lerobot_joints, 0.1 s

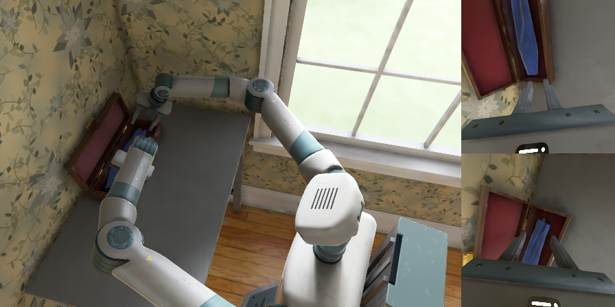R joints 101 39 -97 66 89 -63 95, 875 -349 910, 50 11 -86, -79 -36 -50, 66. L joints 107 1 -106 73 80 -77 -2, 772 -70 906, 49 12 -86, -84 -20 -50, 28. Torso joints 545. Base. Camera 134 374 1896, 27 -58 -77, -90 -43 0
{"right_j1.pos": 100.9, "right_j2.pos": 39.1, "right_j3.pos": -97.3, "right_j4.pos": 65.8, "right_j5.pos": 89.1, "right_j6.pos": -63.1, "right_j7.pos": 95.2, "right_grip.pos": 51, "left_j1.pos": 107.4, "left_j2.pos": 0.6, "left_j3.pos": -105.7, "left_j4.pos": 73.4, "left_j5.pos": 80.1, "left_j6.pos": -77.5, "left_j7.pos": -1.6, "left_grip.pos": 22, "t1.pos": 545.0, "forward.pos": 0.0, "left.pos": 0.0, "turn_left.pos": 0.0}

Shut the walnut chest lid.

{"right_j1.pos": 104.3, "right_j2.pos": 31.6, "right_j3.pos": -99.3, "right_j4.pos": 59.8, "right_j5.pos": 88.8, "right_j6.pos": -67.3, "right_j7.pos": 72.7, "right_grip.pos": 51, "left_j1.pos": 110.2, "left_j2.pos": 9.6, "left_j3.pos": -103.2, "left_j4.pos": 88.3, "left_j5.pos": 85.0, "left_j6.pos": -80.9, "left_j7.pos": 2.4, "left_grip.pos": 23, "t1.pos": 546.6, "forward.pos": 0.1, "left.pos": 0.0, "turn_left.pos": 0.0}
